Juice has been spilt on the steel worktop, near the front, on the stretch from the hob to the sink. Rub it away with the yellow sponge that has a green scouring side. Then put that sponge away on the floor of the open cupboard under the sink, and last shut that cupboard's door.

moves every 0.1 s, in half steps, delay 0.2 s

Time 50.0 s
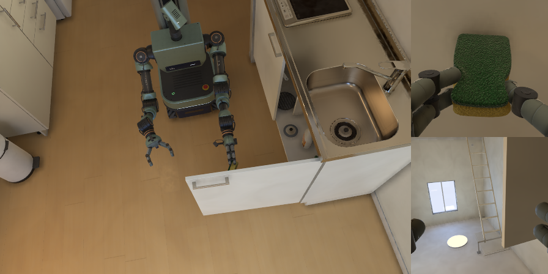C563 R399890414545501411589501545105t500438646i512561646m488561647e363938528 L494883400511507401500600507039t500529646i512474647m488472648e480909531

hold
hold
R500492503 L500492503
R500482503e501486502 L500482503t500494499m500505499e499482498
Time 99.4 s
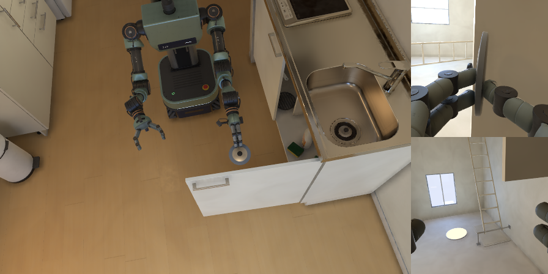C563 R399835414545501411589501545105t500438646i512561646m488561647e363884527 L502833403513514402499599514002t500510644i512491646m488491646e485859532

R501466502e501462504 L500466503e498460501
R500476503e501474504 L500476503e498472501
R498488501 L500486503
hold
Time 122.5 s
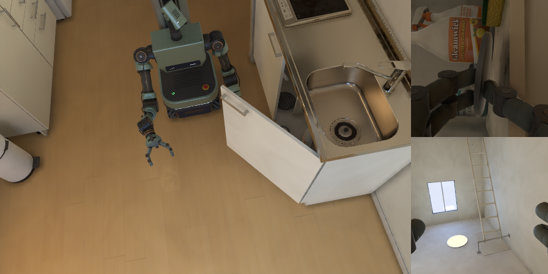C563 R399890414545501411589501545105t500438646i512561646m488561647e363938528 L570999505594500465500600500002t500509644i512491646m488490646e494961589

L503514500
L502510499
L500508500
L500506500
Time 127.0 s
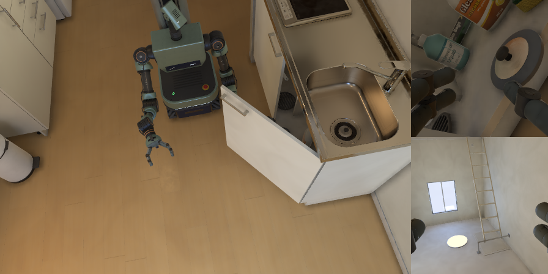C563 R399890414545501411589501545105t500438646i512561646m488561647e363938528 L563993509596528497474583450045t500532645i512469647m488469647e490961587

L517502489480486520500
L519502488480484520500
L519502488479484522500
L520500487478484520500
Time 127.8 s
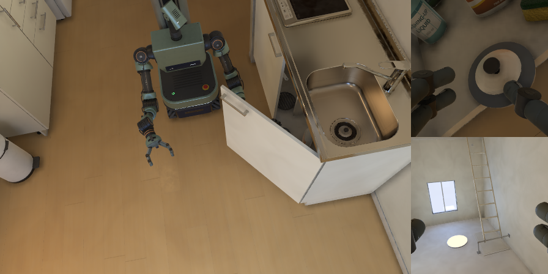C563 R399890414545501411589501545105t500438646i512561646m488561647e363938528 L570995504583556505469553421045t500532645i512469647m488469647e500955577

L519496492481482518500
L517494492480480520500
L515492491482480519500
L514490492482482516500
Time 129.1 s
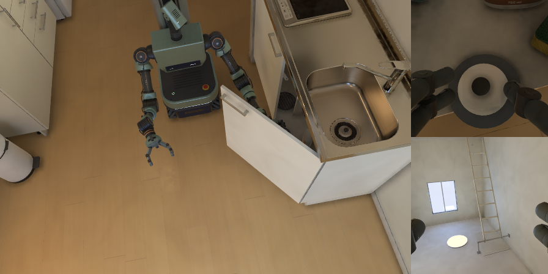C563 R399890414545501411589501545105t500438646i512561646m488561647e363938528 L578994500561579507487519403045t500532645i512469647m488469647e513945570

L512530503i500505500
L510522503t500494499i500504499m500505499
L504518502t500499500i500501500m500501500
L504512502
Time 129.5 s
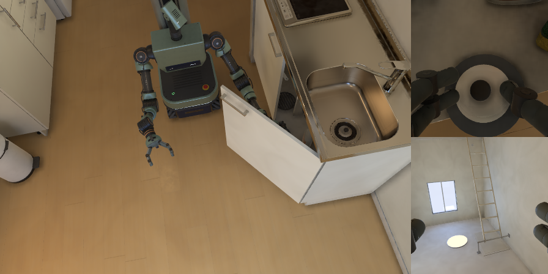C563 R399890414545501411589501545105t500438646i512561646m488561647e363938528 L580998500561579507487519403037t500528645i512473646m488473647e513944569

L501504502
hold
hold
Lt500492500i500508500m500505500
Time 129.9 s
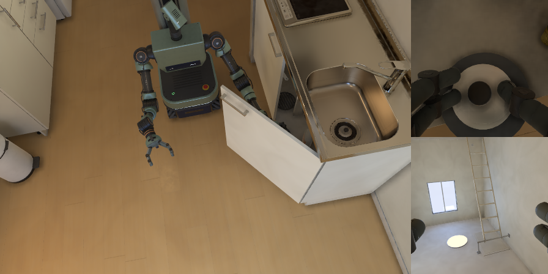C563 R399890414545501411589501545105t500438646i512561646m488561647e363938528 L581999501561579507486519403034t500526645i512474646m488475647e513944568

L500498500t500491500i500510500
Lt500495500i500505500m500505500
Lt500496500i500505500m500505500
Lm500505500
Li500502500m500501500
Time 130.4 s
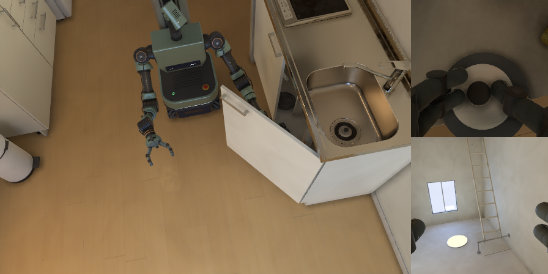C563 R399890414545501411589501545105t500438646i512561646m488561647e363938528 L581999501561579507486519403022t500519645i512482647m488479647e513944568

Lt500495499i500503499m500503499
Lt500494498i500503499
Lt500498499i500501499m500502499
Lt500498499i500502500m500504499
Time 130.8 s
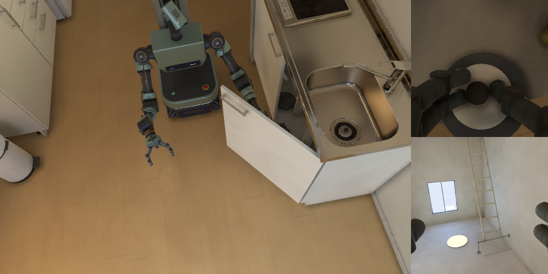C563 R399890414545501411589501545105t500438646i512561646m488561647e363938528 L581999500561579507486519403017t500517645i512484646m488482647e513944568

Li500501500
hold
Lt500497499
hold
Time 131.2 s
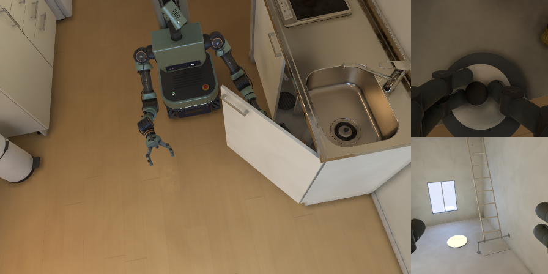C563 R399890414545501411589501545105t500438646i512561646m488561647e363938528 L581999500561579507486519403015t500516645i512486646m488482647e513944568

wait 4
L499496498
hold
hold
hold
L505496504
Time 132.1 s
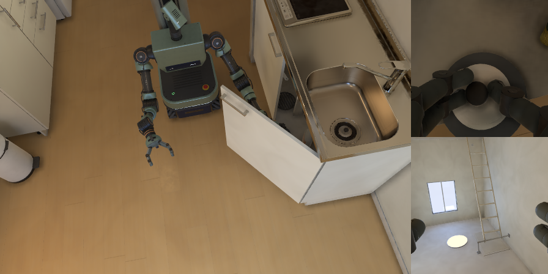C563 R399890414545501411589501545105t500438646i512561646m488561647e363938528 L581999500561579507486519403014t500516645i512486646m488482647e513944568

L512496506
L516498508
L516496508
L517496509
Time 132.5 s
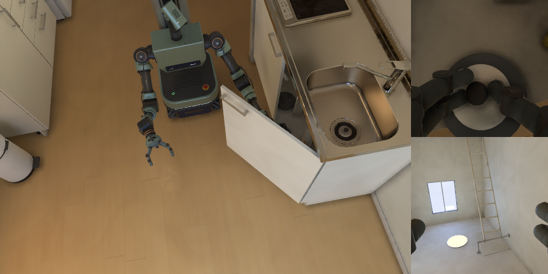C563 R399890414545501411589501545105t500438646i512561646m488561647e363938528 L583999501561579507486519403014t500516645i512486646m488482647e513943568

L517498509i500501500m500504499
L520498510
L523496510
L523496510
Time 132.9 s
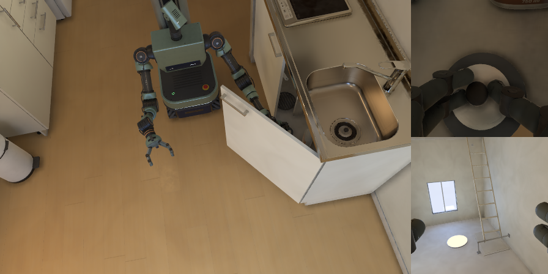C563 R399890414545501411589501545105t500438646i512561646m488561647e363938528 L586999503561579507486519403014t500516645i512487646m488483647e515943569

L519496508
L516496508
L516496508
L516496508
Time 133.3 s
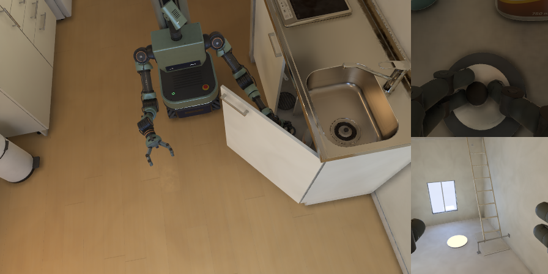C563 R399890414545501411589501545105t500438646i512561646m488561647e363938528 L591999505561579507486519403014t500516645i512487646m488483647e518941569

L513496507m500503499
hold
L501498502
hold
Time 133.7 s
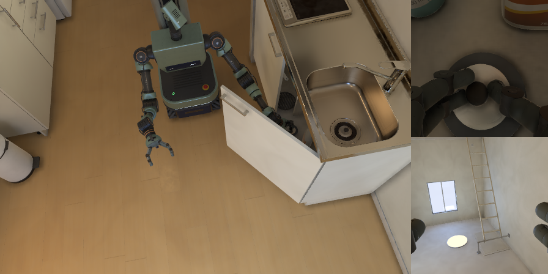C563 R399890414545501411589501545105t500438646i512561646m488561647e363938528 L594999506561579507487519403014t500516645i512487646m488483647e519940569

hold
Lt500498500m500502499
Lt500499500m500501500
Lt500501500i500499500m500499500
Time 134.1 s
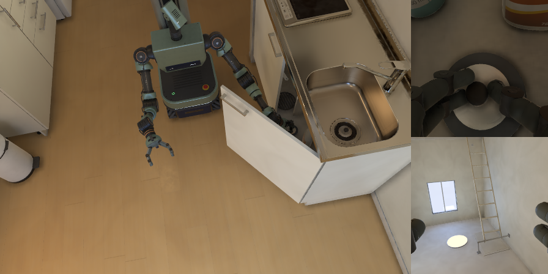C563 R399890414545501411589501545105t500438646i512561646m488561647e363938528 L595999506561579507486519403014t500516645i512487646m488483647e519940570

Lt500502500i500497500m500498500
Lt500504500i500496500m500497500
Lt500505500i500495500m500496500
Lt500512500i500486501m500489500
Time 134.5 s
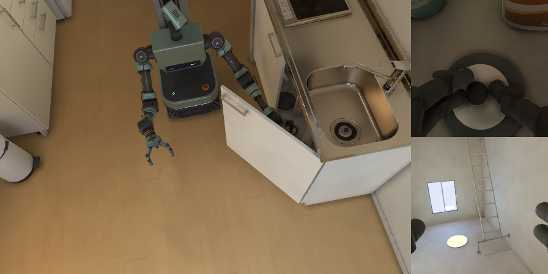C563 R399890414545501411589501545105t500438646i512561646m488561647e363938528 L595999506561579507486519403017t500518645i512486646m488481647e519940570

Lt500519500i500479501m500481500
Lt500524500i500474501m500476500
Lt500523500m500483500
Lt500519499
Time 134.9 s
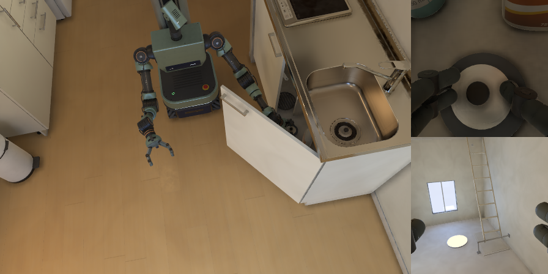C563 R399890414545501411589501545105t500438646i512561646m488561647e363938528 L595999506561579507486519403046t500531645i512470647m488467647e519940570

Lt500514499
Lt500510499
Li500499500
Lt500504500
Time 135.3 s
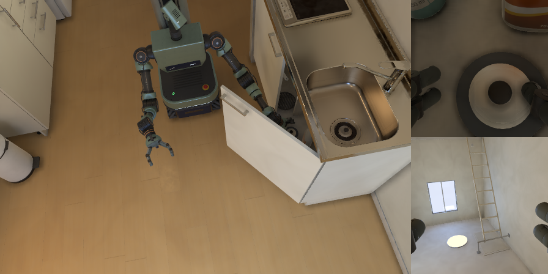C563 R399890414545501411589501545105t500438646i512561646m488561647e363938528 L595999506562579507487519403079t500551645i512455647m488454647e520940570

Lt500502500
Lt500500501
Lt500499501
L498498501t500498501
L496486501t500497500
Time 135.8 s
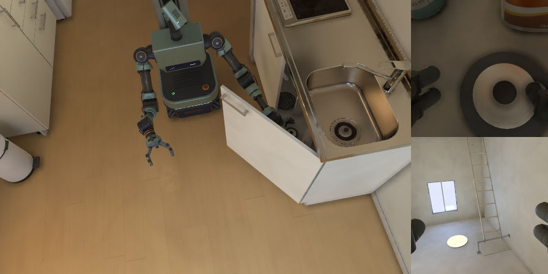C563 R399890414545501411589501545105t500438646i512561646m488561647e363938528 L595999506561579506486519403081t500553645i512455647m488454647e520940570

L490470500t500496500
L484456495500502497500t500496500
L474450492498504494500t500497500
R498498501 L459450486497510492500
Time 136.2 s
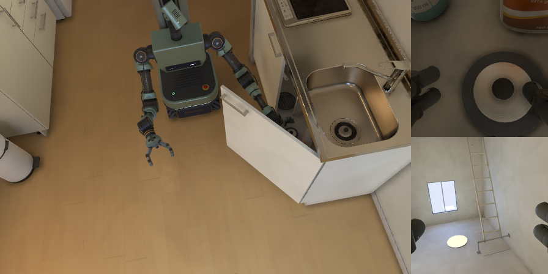C563 R399890414545501411589501545105t500438646i512561646m488561647e363938528 L593997506562579507486519403078t500550645i512455647m488454647e520941571

L444454480494514489500
L428454480490518487500
L422454482489518486500
L430444478488516484500
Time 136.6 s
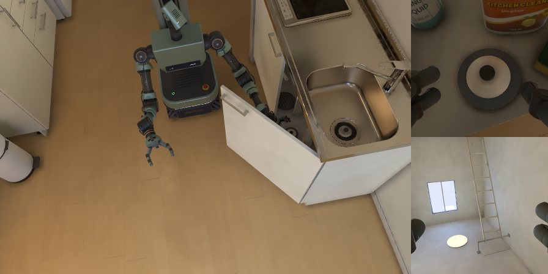C563 R399890414545501411589501545105t500438646i512561646m488561647e363938528 L583987502567574498479516404076t500548645i512455647m488454647e517946576

L438432475487514487500
L451422472488512491500
L461416469491512492500
L470414468491510492500
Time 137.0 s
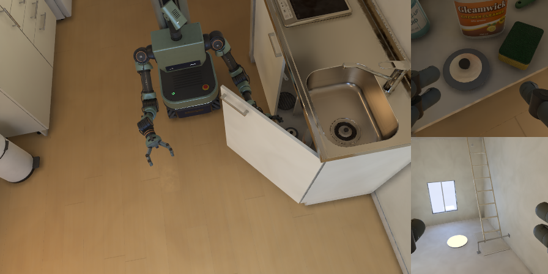C563 R399890414545501411589501545105t500438646i512561646m488561647e363938528 L568974496573566483469510406076t500548645i512455647m488454647e510952582

L474408467491508492500
L480408468492508493500
L484408472494508495500
L485406474494506495500
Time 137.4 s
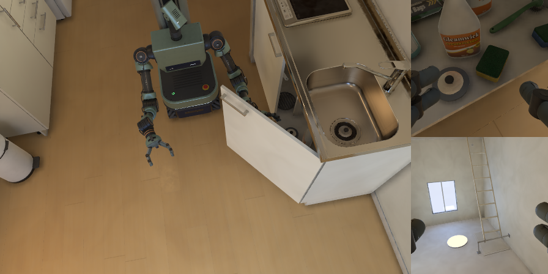C563 R399890414545501411589501545105t500438646i512561646m488561647e363938528 L562955489575561474463506407076t500548645i512455647m488454647e507952577

L486406475494506495500
L489406476495506494500
L488404479495506494500
L488402481495506494500
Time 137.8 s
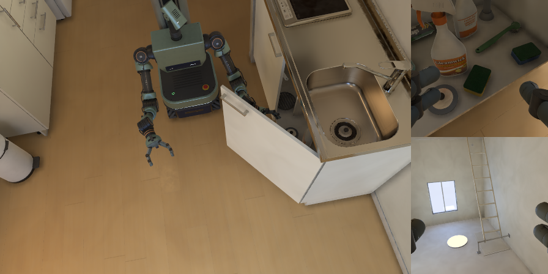C563 R399890414545501411589501545105t500438646i512561646m488561647e363938528 L559935483576557467458503409076t500548645i512455647m488454647e506948568

L488400484495506494500
L489402489494506495500
L488402491494506495500
L486402495495506494500
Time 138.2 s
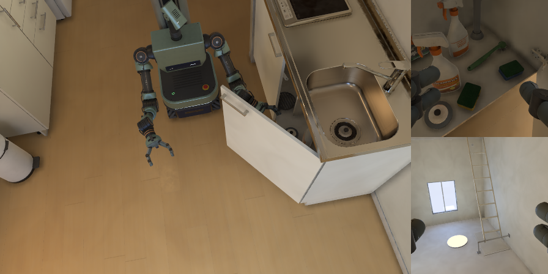C563 R399890414545501411589501545105t500438646i512561646m488561647e363938528 L556914479576552462454502411076t500548645i512455647m488454647e505941558

L484402499495506494500
L485400504495506494500
L485400507495506494500
L485408509495506494500
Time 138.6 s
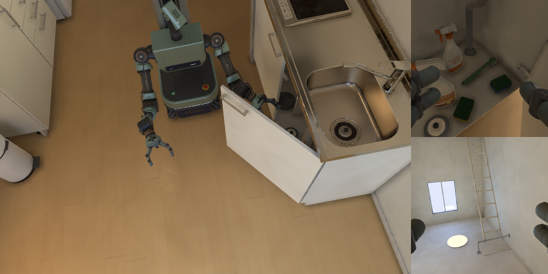C563 R399890414545501411589501545105t500438646i512561646m488561647e363938528 L554893478577547456450501413076t500548645i512455647m488454647e504932549

L486420511496504495500
L490436510498504497500
L492458509498504497500
L496478505
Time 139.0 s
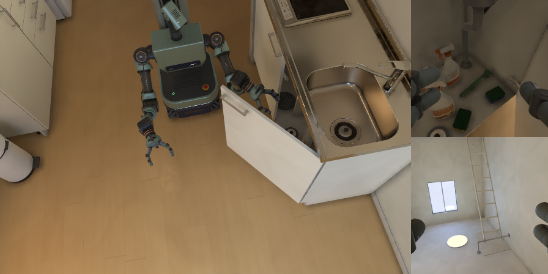C563 R399890414545501411589501545105t500438646i512561646m488561647e363938528 L550874480577543452447500415076t500548645i512455647m488454647e502921542

L498490501
hold
hold
hold
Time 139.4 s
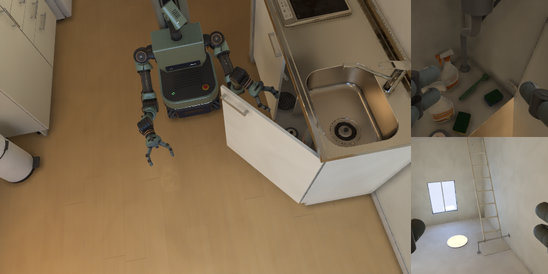C563 R399890414545501411589501545105t500438646i512561646m488561647e363938528 L550870480576542451446500416076t500548645i512455647m488454647e502918540

hold
hold
L500500503
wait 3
R498494501 L498494501
R498488501e500490500 L498488501e497490500
R500476503e501478502 L498476501e497478500
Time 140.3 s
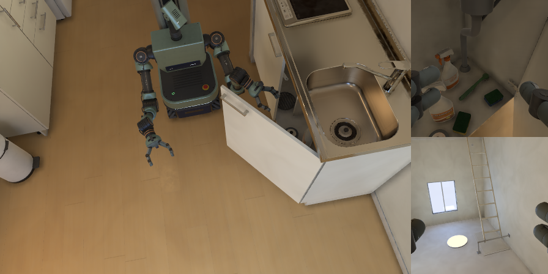C563 R399890414545501411589501545105t500438646i512561646m488561647e363938528 L550870480576542451446500416076t500548645i512455647m488454647e502919540

R501464502e501468502 L500466503e498468501
R500458500e502460499 L498456501e499460498
R500448500e502454496 L500448500e499452496
R500448503e502456496 L500448500e499452496
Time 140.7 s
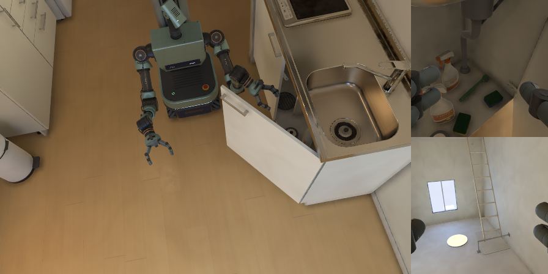C563 R399884414545501411589501545105t500438646i512561646m488561647e363931528 L550865480576542451446500416076t500548645i512455647m488454647e502912540

R500454503e502460499 L500456503e499460498
R498458501e500460500 L500458503e500460500
R498462501e501462502 L500462503e498464501
R500460500e501462502 L498460501e498462501
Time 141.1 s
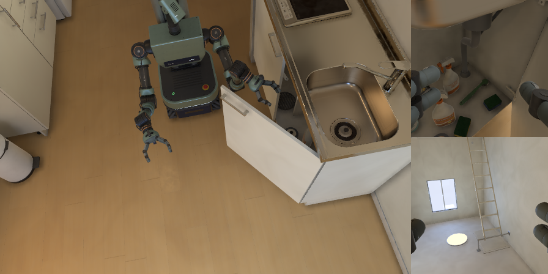C563 R399875414545501411589501545105t500438646i512561646m488561647e363924527 L550856480576542451446500416076t500548645i512455647m488454647e502904539

R500458500e502460499 L498458501e499460498
R500456503e502460499 L498458501e499460498
R500460503e501462502 L501460502e500462500
R498464501e501464502 L501462502e500464503
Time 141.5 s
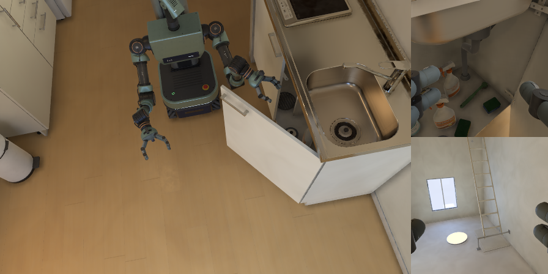C563 R399866414545501411589501545105t500438646i512561646m488561647e363915527 L550847480576542451446500416076t500548645i512455647m488454647e502896539

R500462500e501462502 L500460503e498462501
R498456501e500458500 L498458501e497460500
R500456503e501460502 L498458501e498462501
R500458503e501458502 L500458500e498460501
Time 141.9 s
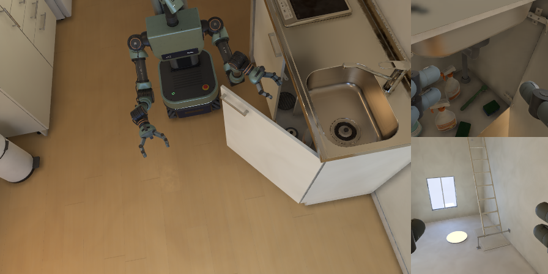C563 R399858414545501411589501545105t500438646i512561646m488561647e363907527 L550839480576542451446500416076t500548645i512455647m488454647e502887539

R500456503e502456499 L500454503e499456498
R498454501e502458499 L500456503e499458498
R498458501e502460499 L500460503e500462500
R500466500e501464502 L498466501e498466501
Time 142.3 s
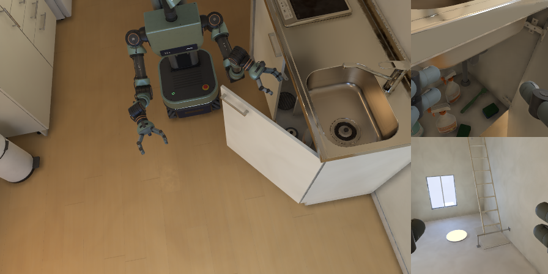C563 R399849414545501411589501545105t500438646i512561646m488561647e363898527 L550830480576542451446500416076t500548645i512455647m488454647e502878539

R500472500e501466504 L498472501e499472506
R500484503e501480504 L498484501e498484504
hold
hold
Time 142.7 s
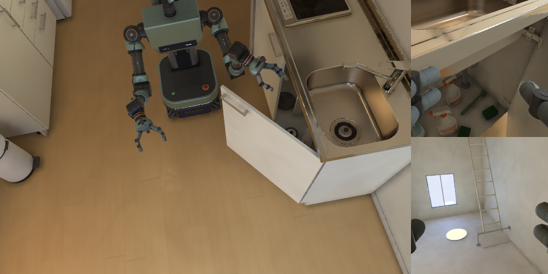C563 R399842414545501411589501545105t500438646i512561646m488561647e363890528 L550822480576542451446500416076t500548645i512455647m488454647e502871540

hold
L500494503
hold
L492496496
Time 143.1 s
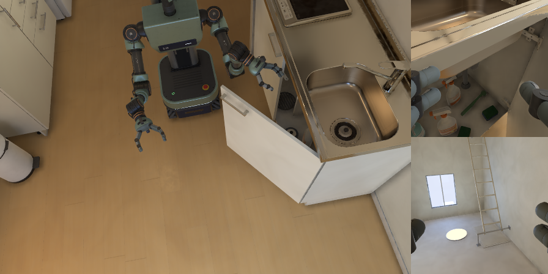C563 R399841414545501411589501545105t500438646i512561646m488561647e363889528 L550822480576542451446500416076t500548645i512455647m488454647e502870540

L477498483498498501500
L457498468
L438496452
L427494442500500500500
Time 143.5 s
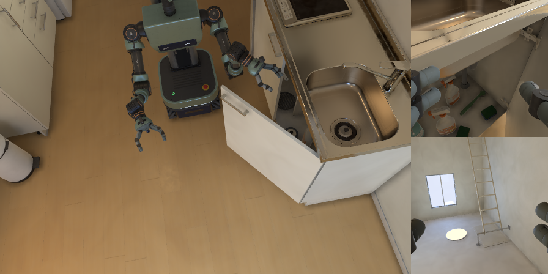C563 R399841414545501411589501545105t500438646i512561646m488561647e363889528 L546822478577542451446499416076t500548645i512455647m488454647e495869537

L423492433
L424494425
L430494420500500500500
L434496415
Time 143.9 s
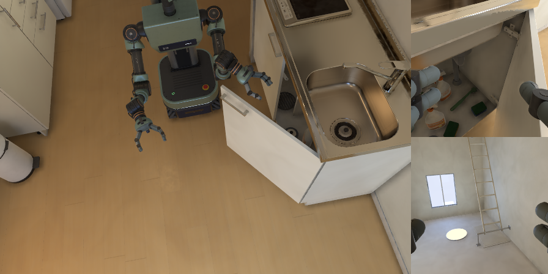C563 R399841414545501411589501545105t500438646i512561646m488561647e363889528 L531821464577542452447500415076t500548645i512455647m488454647e478863532

L438496414
L444496415
L449496421
L454496432
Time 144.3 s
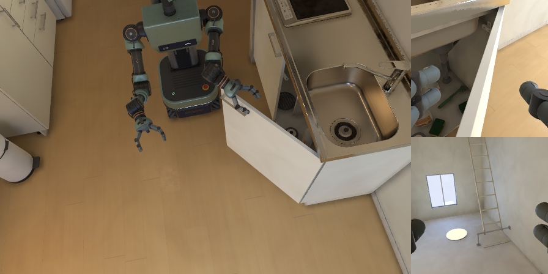C563 R399841414545501411589501545105t500438646i512561646m488561647e363889528 L518821447577543452447500415076t500548645i512455647m488454647e471854529

L460498442
L465510451
L472530464
L480548478
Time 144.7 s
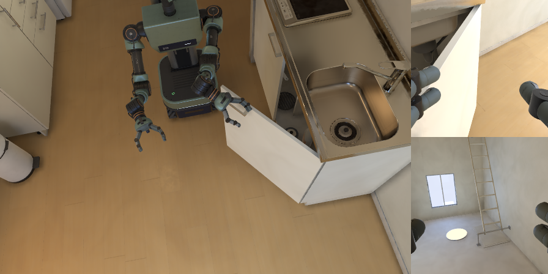C563 R399841414545501411589501545105t500438646i512561646m488561647e363889528 L508820431577542452447500415076t500548645i512455647m488454647e468837528

L490560487
L496566495
L500564503
L505560509
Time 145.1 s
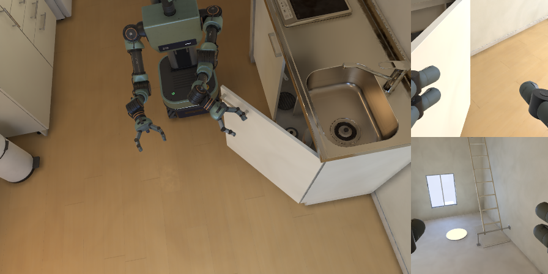C563 R399841414545501411589501545105t500438646i512561646m488561647e363889528 L503830425577542452447500415076t500548645i512455647m488454647e466833528

L512556519
L522544528
L532524541
L539506551
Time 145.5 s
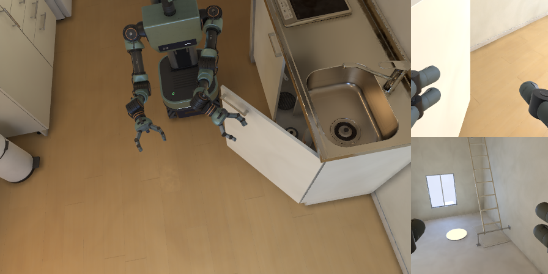C563 R399841414545501411589501545105t500438646i512561646m488561647e363889528 L504844426576542451446500416076t500548645i512455647m488454647e465848529

L541500559
L549498563
R501496502 L549498560m500496499
L550498558m500498499
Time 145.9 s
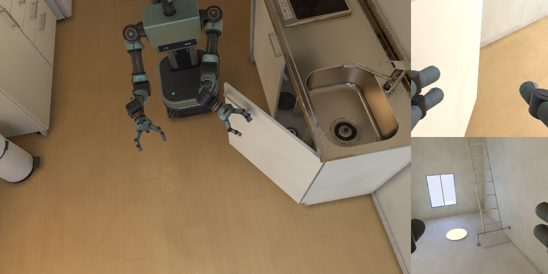C563 R399841414545501411589501545105t500438646i512561646m488561647e363889528 L512847438576542451446500416075t500548645i512455647m488456647e467867534

L551498556
L553498555i500499499m500501500
L556498553
L554500550i500498499
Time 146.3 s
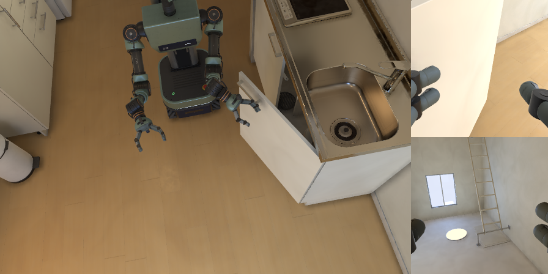C563 R399841414545501411589501545105t500438646i512561646m488561647e363889528 L522847449576542451446500416076t500548645i512455647m488453646e471874537

L553498545i500499500
L549498540
L543498533
L538498526
